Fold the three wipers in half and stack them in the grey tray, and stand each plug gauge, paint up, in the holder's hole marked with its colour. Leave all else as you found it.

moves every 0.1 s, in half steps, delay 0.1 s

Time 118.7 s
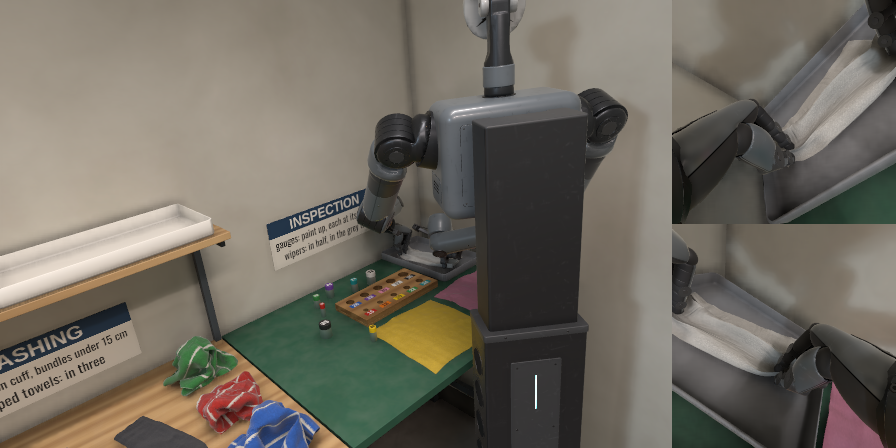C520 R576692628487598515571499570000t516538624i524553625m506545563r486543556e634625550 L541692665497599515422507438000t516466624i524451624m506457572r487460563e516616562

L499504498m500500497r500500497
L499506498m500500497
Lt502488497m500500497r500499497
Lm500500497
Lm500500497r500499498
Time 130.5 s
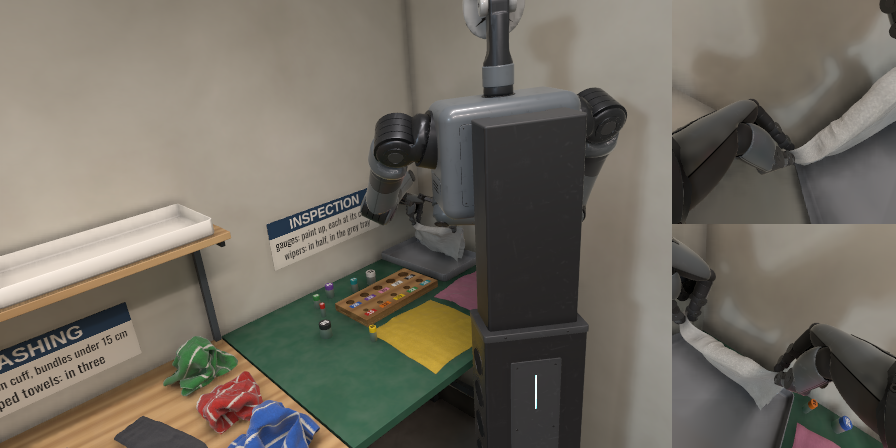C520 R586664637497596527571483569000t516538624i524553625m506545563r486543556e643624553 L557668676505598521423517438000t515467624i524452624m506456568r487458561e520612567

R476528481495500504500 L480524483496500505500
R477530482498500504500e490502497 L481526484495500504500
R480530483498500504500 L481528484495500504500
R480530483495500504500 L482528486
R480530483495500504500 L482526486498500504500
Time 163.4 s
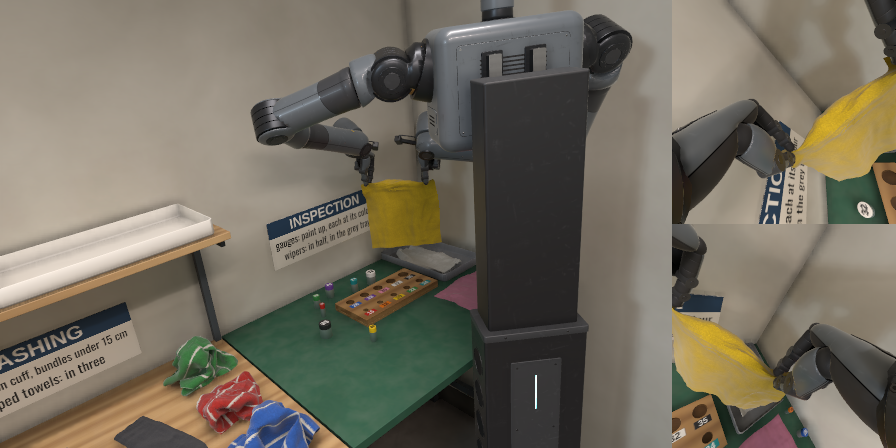C520 R562610616493599511530491595000t515533624i523546624m506545563r486543556e640585555 L516610634497599512460510409000t517467623i524452624m506455563r486457557e461541530

R527492520504512502500 L538490544503514500500
R520494513503508500500 L526494528501508502500
R512496506501506502500 L518494517501506502500
R507498502
L501498502
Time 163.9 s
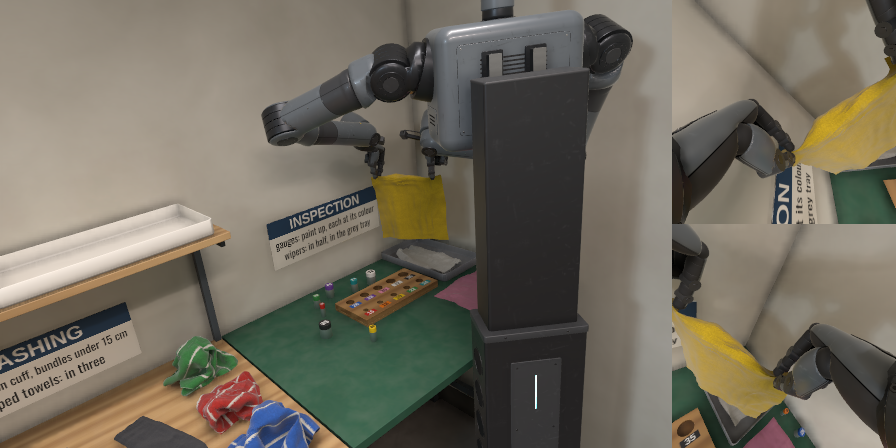C520 R568608621492599514539490591000t515533624i523546624m506545563r486543556e642585555 L524608643497599513451510413000t517467623i524452624m506455563r486457557e465544542

L500500500
hold
hold
hold
hold
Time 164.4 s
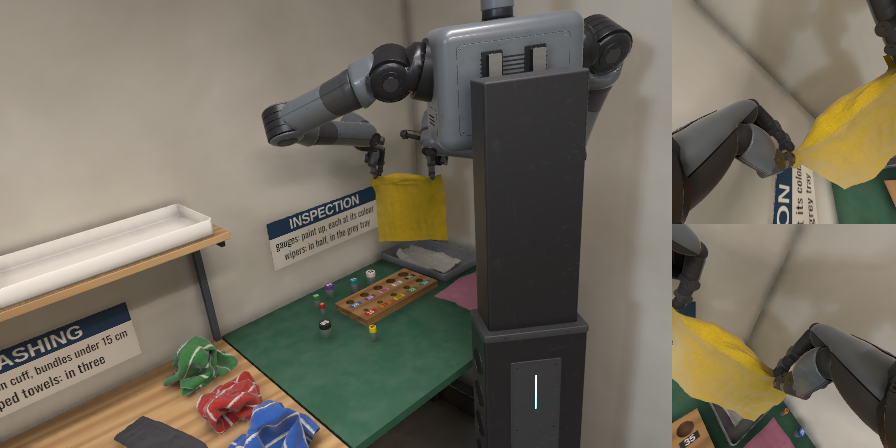C520 R568608621493599514539490591000t515533624i523546624m506545563r486543556e642585555 L524608643497599513451510413000t517467623i524452624m506455563r486457557e466544542

hold
hold
hold
hold
hold
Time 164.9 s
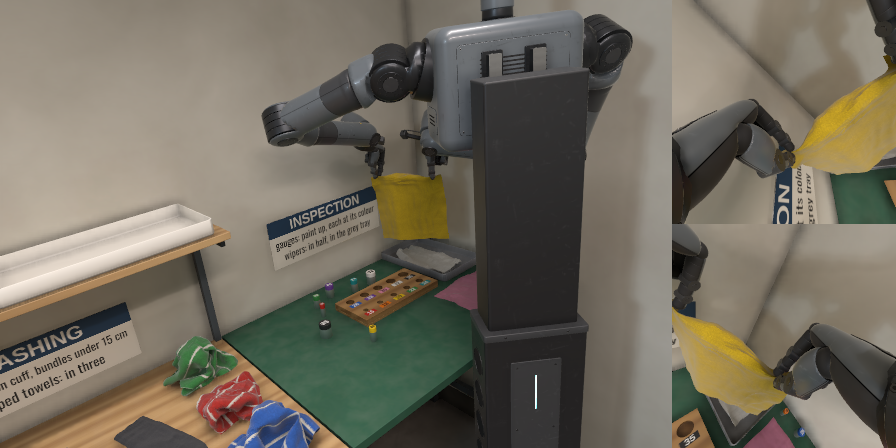C520 R568608621493599514539490591000t515533624i523546624m506545563r486543556e642585555 L524608643497599513451510413000t517467623i524452624m506455563r486457557e466544542

hold
hold
hold
hold
hold
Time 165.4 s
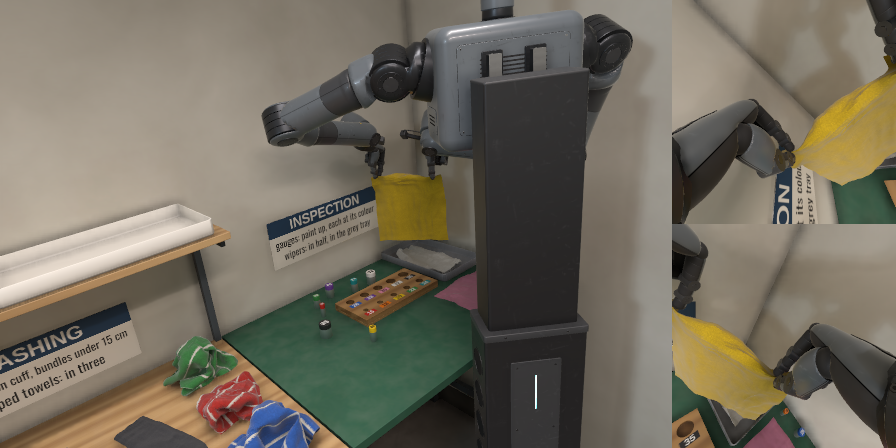C520 R568608621493599514539490591000t515533624i523546624m506545563r486543556e642585555 L524608643497599513451510413000t517467623i524452624m506455563r486457557e466544542

hold
hold
hold
hold
hold
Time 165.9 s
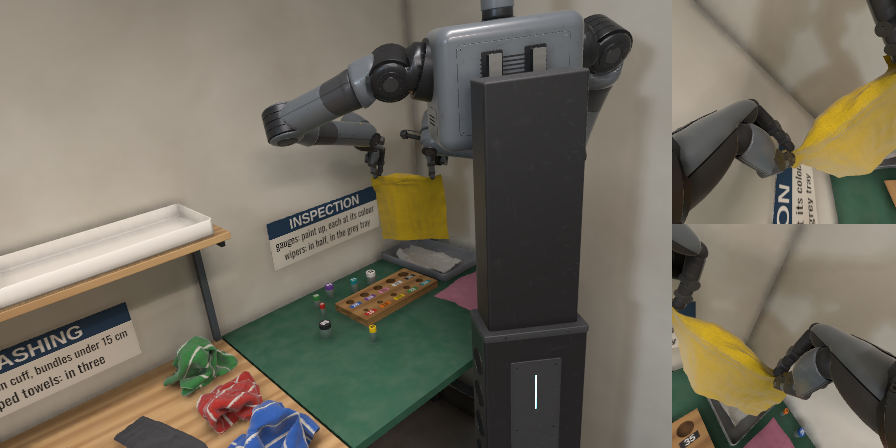C520 R568608621493599514539490591000t515533624i523546624m506545563r486543556e642585555 L524608643497599513451510413000t517467623i524452624m506455563r486457557e466544542

hold
hold
hold
hold
hold
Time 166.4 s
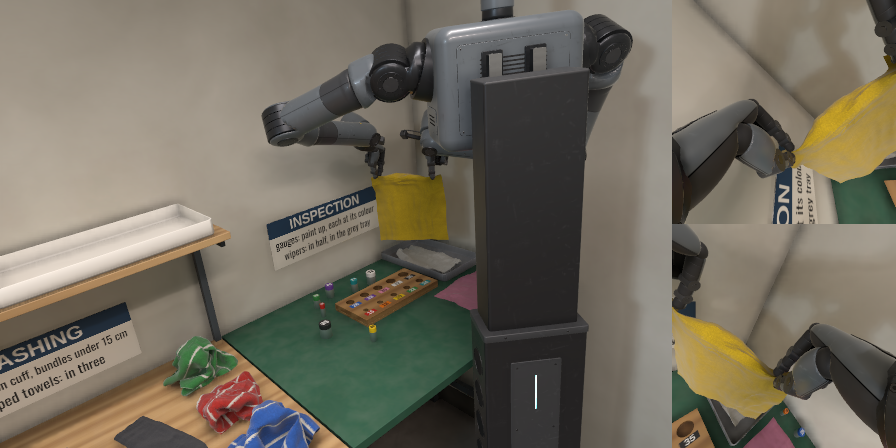C520 R568608621493599514539490591000t515533624i523546624m506545563r486543556e642585555 L524608643497599513451510413000t517467623i524452624m506455563r486457557e466544542

hold
hold
hold
hold
hold
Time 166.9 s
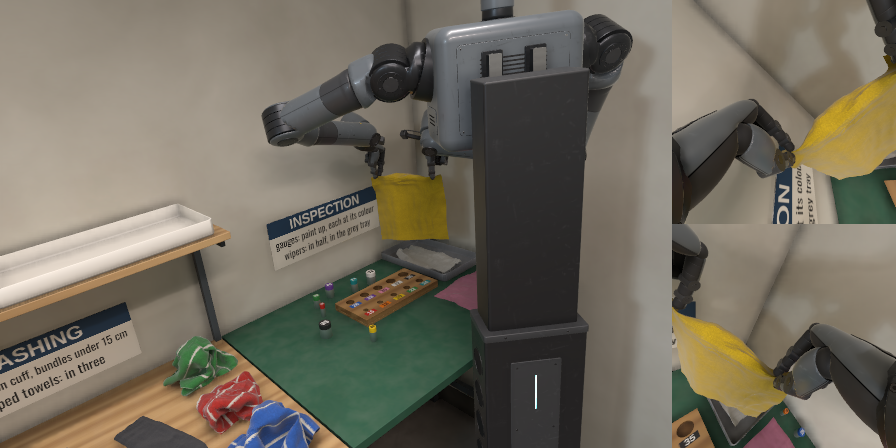C520 R568608621493599514539490591000t515533624i523546624m506545563r486543556e642585555 L524608643497599513451510413000t517467623i524452624m506455563r486457557e466544542

hold
hold
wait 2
R504498502500502500500 L505498504500502500500
R508496507501504502500 L511494512502504499500
R514492512502508503500 L520492523503508500500
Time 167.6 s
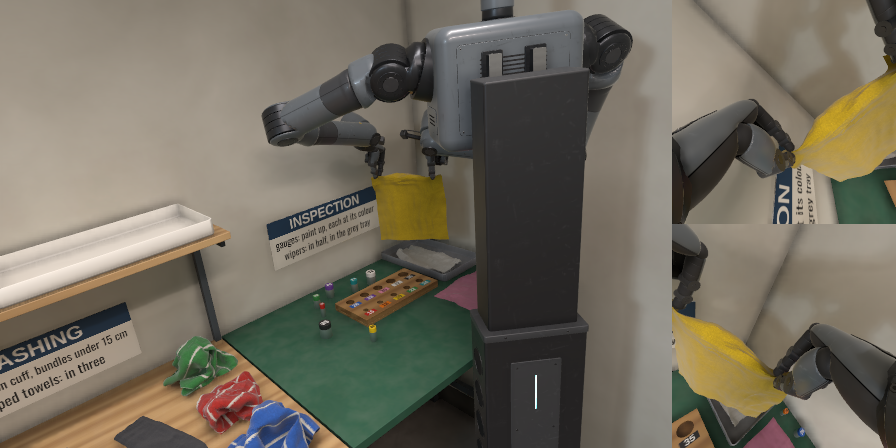C520 R568608621493599514540490591000t515533624i523546624m506545563r486543556e642585555 L524608643497599513451510414000t517467623i524452624m506455563r486457557e466544542

R522490516504512505500 L529490531502512503500
R528488521506514505500 L540486540504514505500
R531484524506516505500 L545482546505514504500
R534482525505516504500 L549480548504516502500
R534482525504516505500 L549480548503516500500
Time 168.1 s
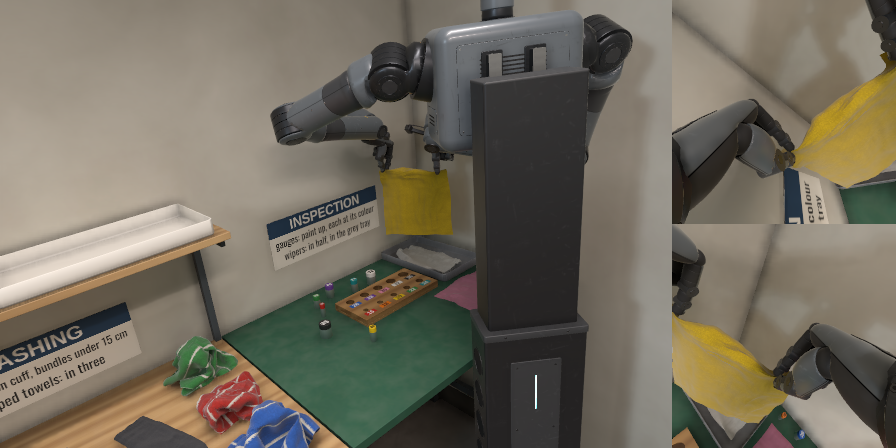C520 R574605626490598519550488586000t515533624i523546624m506545563r486543556e643585555 L532605652497599517442512420000t517467623i524452624m506455563r486457557e471546552

R532482526502516503500e506494511 L549480548503516500500
R530480527503514500500 L551480547503516500500
R532480526502512499500 L551480547502514499500
R534480525502512499500 L551480547502514499500
R531480524502510499500 L551480544502512499500
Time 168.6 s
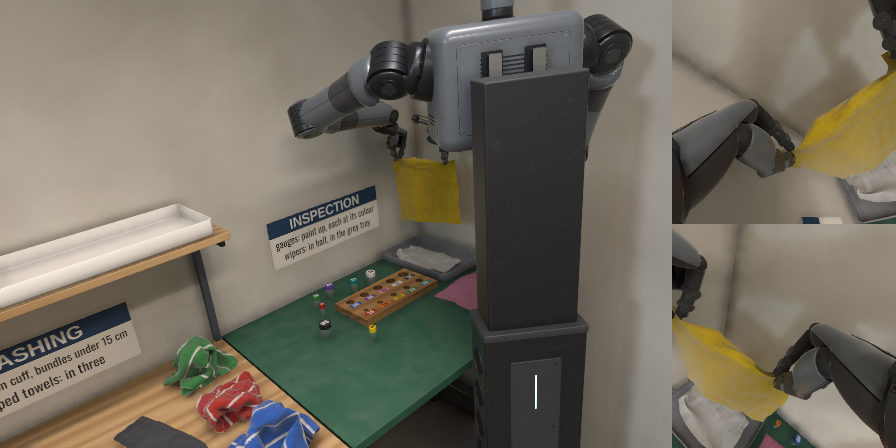C520 R583600633491597523561487578000t515533624i523546624m506545563r486543556e645584557 L546600666499598518431513429000t517467623i524452624m506455563r486457557e480546566

R530480523502510499500 L550478543502512499500
R524484519499508498500 L543482537502510499500
R519486516500506497500 L536486531502508499500
R513490510502504499500 L526490521
R509494506 L515492514502504499500
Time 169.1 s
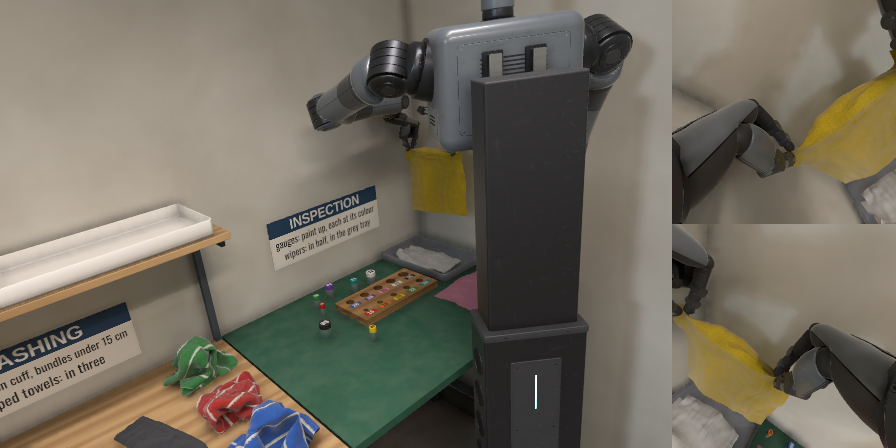C520 R590595639494597524567486573000t515533624i523546624m506545563r486543556e645582559 L558595677502598519424514437000t517467623i524452624m506455563r486457557e492544577

R504496502 L506496505
hold
hold
hold
hold
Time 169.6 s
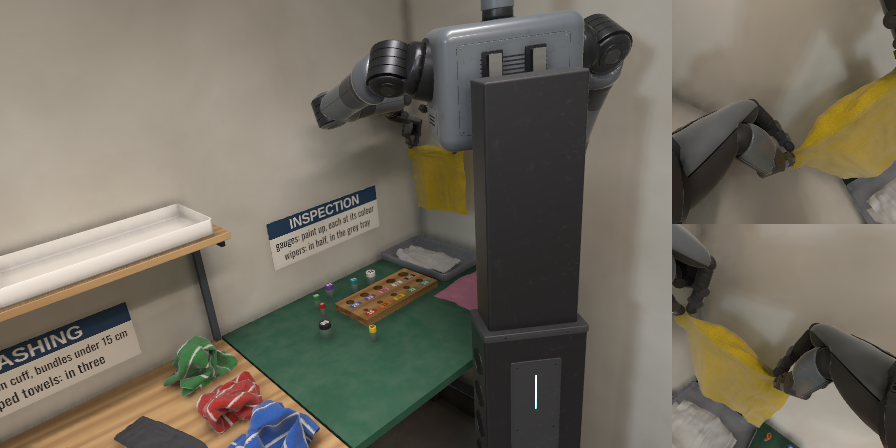C520 R592594640495597524568486572000t515533624i523546624m506545563r486543556e646582560 L560594678503598520423515438000t517467623i524452624m506455563r486457557e494544579

hold
hold
hold
hold
hold
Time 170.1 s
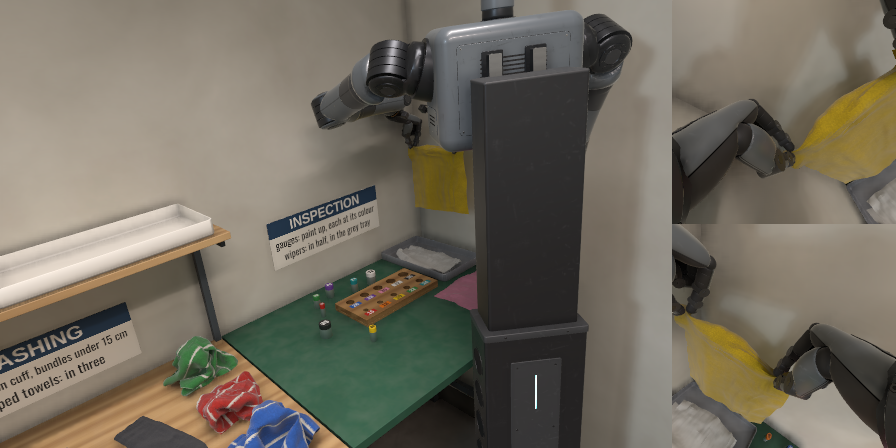C520 R592594640495597524568486572000t515533624i523546624m506545563r486543556e646582560 L560594678503598520423515438000t517467623i524452624m506455563r486457557e494544578

hold
hold
hold
hold
hold
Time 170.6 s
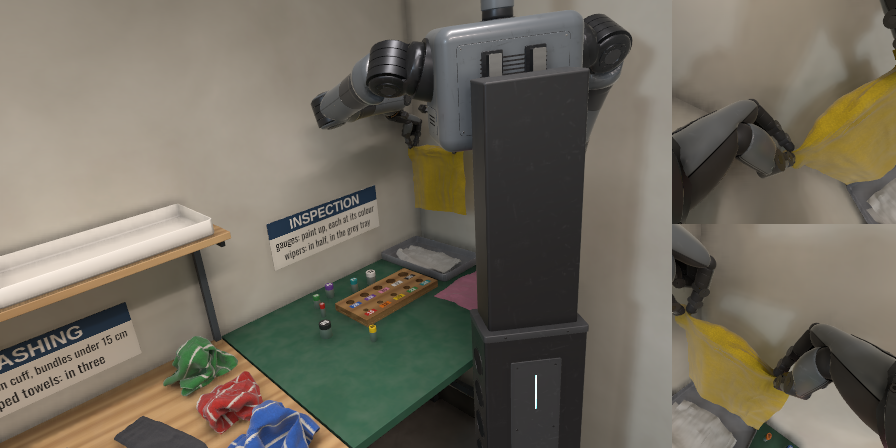C520 R591594640495597524568486572000t515533624i523546624m506545563r486543556e646582560 L560594678503598520423515438000t517467623i524452624m506455563r486457557e494544578

hold
hold
hold
hold
hold
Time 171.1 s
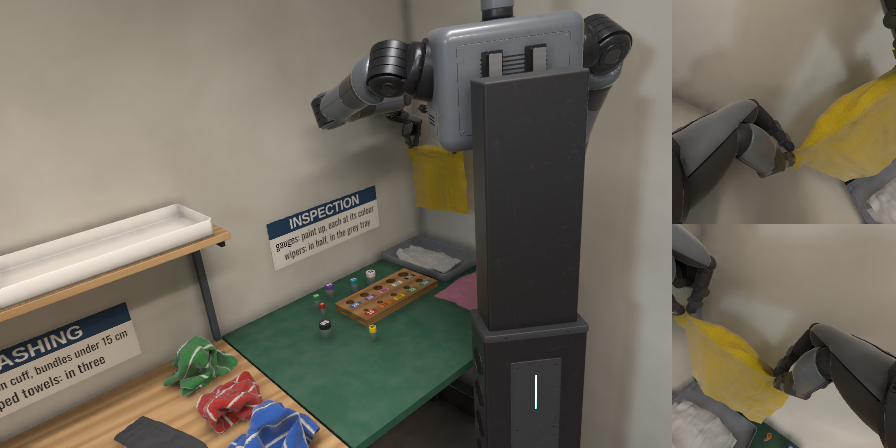C520 R591594640495597524568486572000t515533624i523546624m506545563r486543556e646582560 L560594678503598520423515438000t517467623i524452624m506455563r486457557e494544578

hold
hold
hold
hold
hold
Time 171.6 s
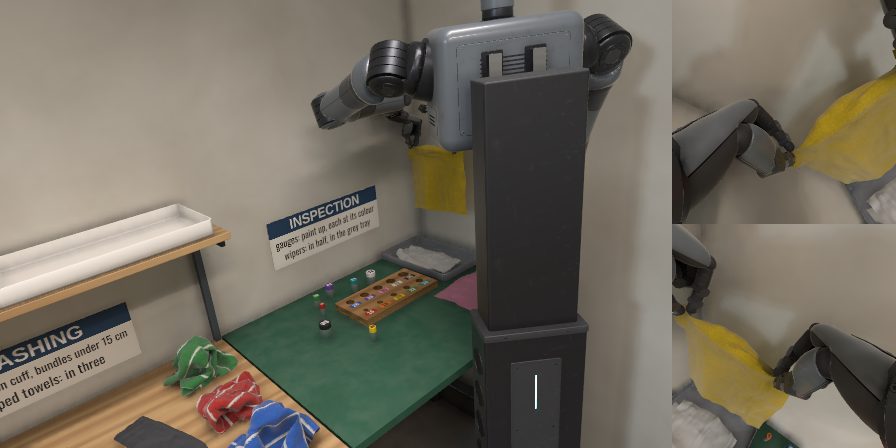C520 R592594640495597524568486572000t515533624i523546624m506545563r486543556e646582560 L560594678503598520423515438000t517467623i524452624m506455563r486457557e494544579

hold
hold
hold
hold
hold
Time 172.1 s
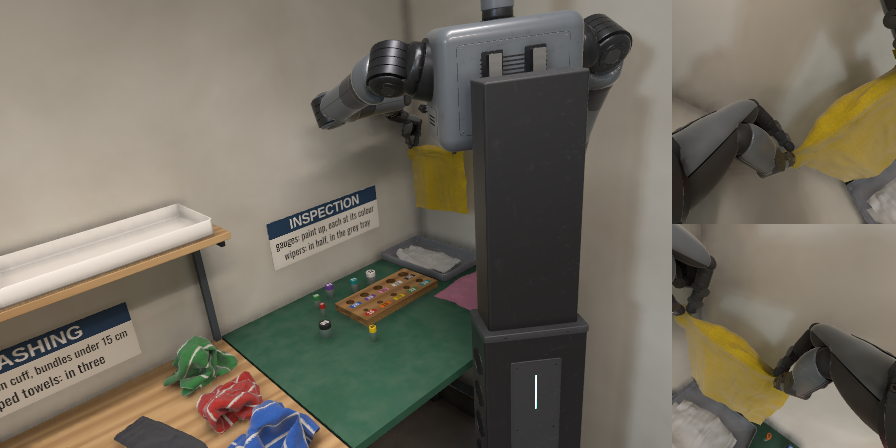C520 R592594640495597524568486572000t515533624i523546624m506545563r486543556e646582560 L560594678503598520423515438000t517467623i524452624m506455563r486457557e494544578

hold
hold
hold
hold
hold
R500504500 L500502500
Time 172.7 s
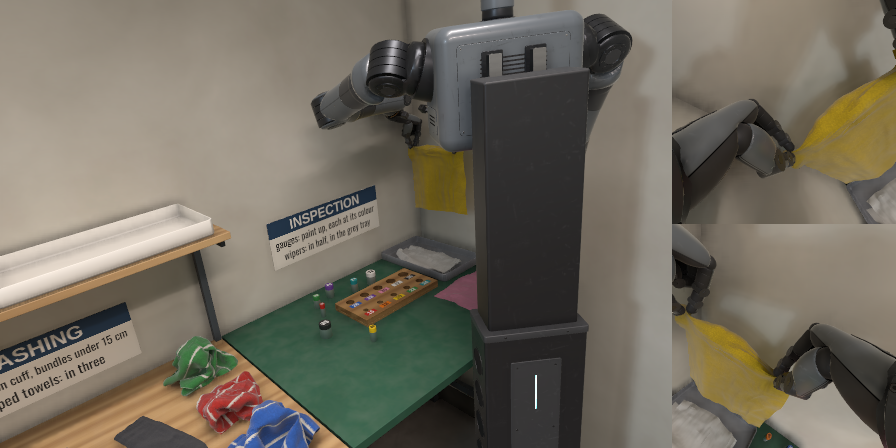C520 R592594640495597524568486572000t515533624i523546624m506545563r486543556e646582560 L560594678503598520423515438000t517467623i524452624m506455563r486457557e494544578

R500514500e502512503 L500512500e500506503
R500526500e501526504 L502526499e498522501
R500538500e500538503 L500538500e498536501
R500548500e500542500 L500548500e503544500
R500552500e500544497 L500552500e503546500
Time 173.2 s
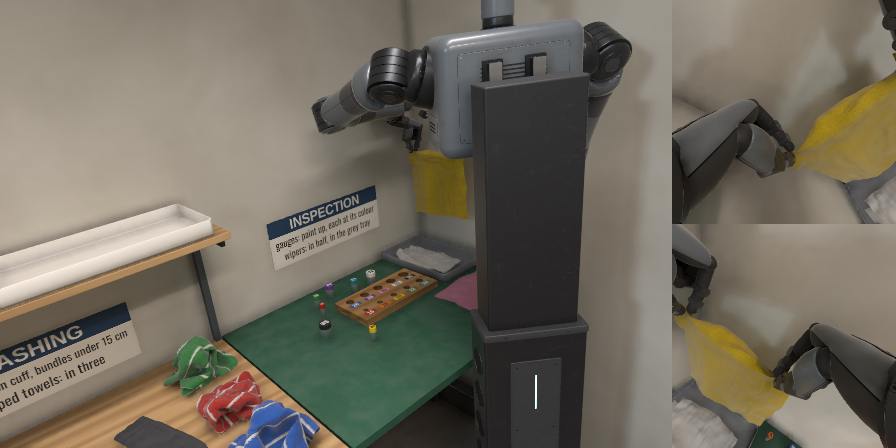C520 R591600640495597524568486572000t515533624i523546624m506545563r486543556e646587560 L561599678503598520423515438000t517467623i524452624m506455563r486457557e494548579

R502546499e499542498 L500546500e503544500
R502538499e500540500 L500538500e500540500
R502538499e498540501 L500540500e500540500
R500540500e498540501 L500540500e500540500
R500542500e498540501 L500540500e500540500
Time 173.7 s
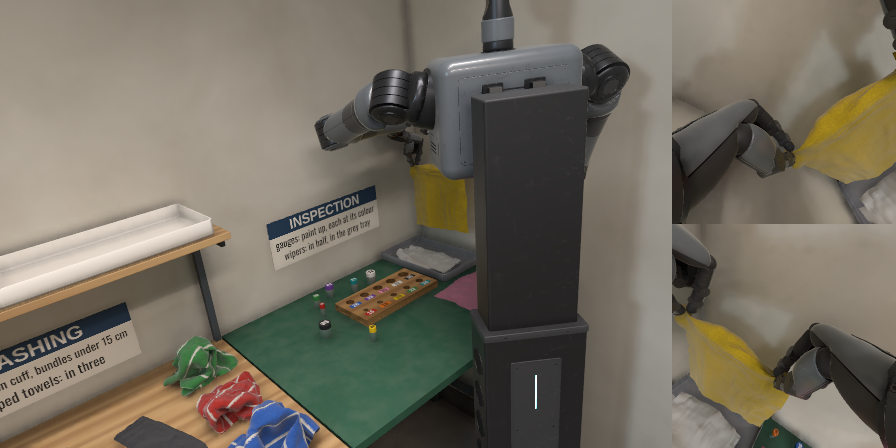C520 R592612640495597524568486572000t515533624i523546624m506545563r486543556e646599559 L560612678503598520423515438000t517467623i524452624m506455563r486457557e494560579

R500540500e498540501 L500540500e500540500
R500538500e498540501 L499538498e500540500
R499536498e500538503 L500536500e500538500
R499538498e498540501 L500538500e500540500
R502540499e500542500 L500540500e500542500
